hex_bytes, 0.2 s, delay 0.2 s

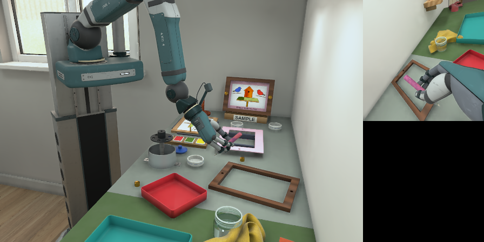R 154 381 862, 79 56 23, -4 43 -90, 10, tips 15 33 124, 24 58 125, 6 59 125. Base. Camera 507, 0 34 94, 100 0 0

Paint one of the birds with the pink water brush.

8047ED809800800800FFF8008008008008008008008008006367F28CB
